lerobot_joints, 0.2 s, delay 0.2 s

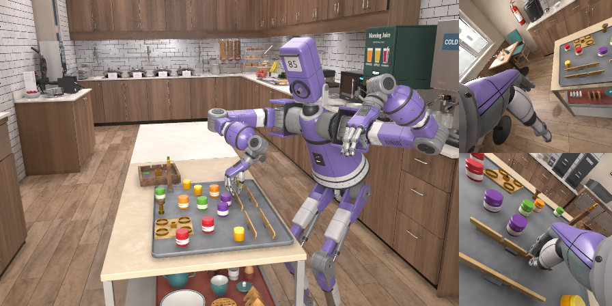R joints 126 34 -105 127 53 -99 126, 467 -106 30, 0 0 -100, 85 -52 0, 3, tips 15 37 125, 24 54 126, 7 55 126, -10 40 66. L joints 140 93 -61 118 95 -97 26, 388 392 300, 0 0 -100, -100 0 0, 96, tips 15 12 123, 21 -106 124, 4 -106 125, -13 -107 122. Torso joints 321. Base. Camera 1498 1055 632, -63 -73 -27, -75 66 -2
{"right_j1.pos": 125.9, "right_j2.pos": 34.5, "right_j3.pos": -105.4, "right_j4.pos": 127.3, "right_j5.pos": 53.1, "right_j6.pos": -99.5, "right_j7.pos": 125.6, "right_grip.pos": 3, "right_thumb_x.pos": 14.6, "right_thumb_y.pos": 37.1, "right_thumb_z.pos": 125.3, "right_index_x.pos": 24.1, "right_index_y.pos": 54.4, "right_index_z.pos": 126.0, "right_middle_x.pos": 6.6, "right_middle_y.pos": 54.9, "right_middle_z.pos": 126.4, "right_ring_x.pos": -9.9, "right_ring_y.pos": 40.3, "right_ring_z.pos": 66.0, "left_j1.pos": 139.6, "left_j2.pos": 92.6, "left_j3.pos": -60.8, "left_j4.pos": 118.0, "left_j5.pos": 94.7, "left_j6.pos": -96.9, "left_j7.pos": 25.9, "left_grip.pos": 100, "left_thumb_x.pos": 15.0, "left_thumb_y.pos": 12.0, "left_thumb_z.pos": 123.1, "left_index_x.pos": 21.1, "left_index_y.pos": -105.7, "left_index_z.pos": 124.2, "left_middle_x.pos": 4.0, "left_middle_y.pos": -106.2, "left_middle_z.pos": 125.3, "left_ring_x.pos": -12.5, "left_ring_y.pos": -106.9, "left_ring_z.pos": 121.5, "t1.pos": 321.5, "forward.pos": 0.0, "left.pos": 0.0, "turn_left.pos": 0.0}

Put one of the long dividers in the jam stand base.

{"right_j1.pos": 127.4, "right_j2.pos": 35.3, "right_j3.pos": -103.8, "right_j4.pos": 128.0, "right_j5.pos": 55.3, "right_j6.pos": -100.3, "right_j7.pos": 124.6, "right_grip.pos": 0, "right_thumb_x.pos": 16.7, "right_thumb_y.pos": 55.5, "right_thumb_z.pos": 118.9, "right_index_x.pos": 22.0, "right_index_y.pos": 48.3, "right_index_z.pos": 122.8, "right_middle_x.pos": 5.5, "right_middle_y.pos": 47.2, "right_middle_z.pos": 122.5, "right_ring_x.pos": -9.9, "right_ring_y.pos": 40.3, "right_ring_z.pos": 63.0, "left_j1.pos": 139.3, "left_j2.pos": 92.8, "left_j3.pos": -61.1, "left_j4.pos": 118.2, "left_j5.pos": 94.7, "left_j6.pos": -96.6, "left_j7.pos": 25.9, "left_grip.pos": 100, "left_thumb_x.pos": 15.0, "left_thumb_y.pos": 12.0, "left_thumb_z.pos": 123.1, "left_index_x.pos": 21.1, "left_index_y.pos": -105.7, "left_index_z.pos": 124.2, "left_middle_x.pos": 4.0, "left_middle_y.pos": -106.2, "left_middle_z.pos": 125.3, "left_ring_x.pos": -12.5, "left_ring_y.pos": -106.9, "left_ring_z.pos": 121.5, "t1.pos": 323.4, "forward.pos": 0.0, "left.pos": 0.1, "turn_left.pos": 0.0}
